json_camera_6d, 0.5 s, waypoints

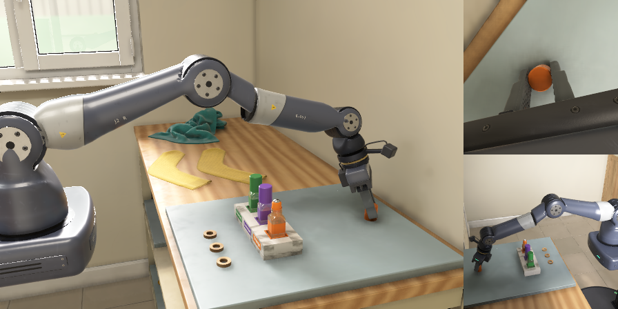R 331 130 1047, 37 91 19, -28 30 -91, 28. Base. Camera 497, -2 -95 -31
{"arm": {"position": [0.331, 0.130, 1.047], "rotation": [0.887, -0.284, -0.364, -0.278, 0.301, -0.912], "gripper": 0.028}, "base": [0.000, 0.000, 0.000]}

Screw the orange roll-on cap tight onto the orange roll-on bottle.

{"arm": {"position": [0.211, 0.063, 0.958], "rotation": [0.859, -0.252, -0.445, -0.369, 0.296, -0.881], "gripper": 0.000}, "base": [0.000, 0.000, 0.000]}
